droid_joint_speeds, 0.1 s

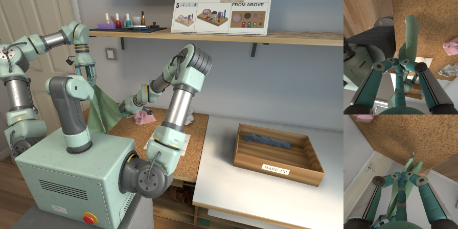R joints 145 13 -135 122 -10 -4 51, 446 91 214, 32 72 -62, -94 33 -10, 0, tips 0 -7 147, 6 5 148, -5 6 147. L joints 149 35 -125 81 -83 134 17, 408 236 354, -17 -14 -97, 86 46 -22, 0, tips 0 5 148, 5 -7 147, -6 -8 149. Torso joints 218. Base. Camera -332 -365 666, 85 22 -47, 25 -97 1

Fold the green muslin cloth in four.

[0.30, -0.25, -0.05, -0.32, -0.13, 0.87, -0.13, 0.98, 0.000, 0.000, 0.000, 0.000, 0.000, 0.000, 0.000, 0.000, 0.000, 0.09, -0.03, -0.11, 0.14, -0.21, 0.03, -0.44, 0.97, 0.000, 0.000, 0.000, 0.000, 0.000, 0.000, 0.000, 0.000, 0.000, 0.000, 0.000, 0.000, 0.00]
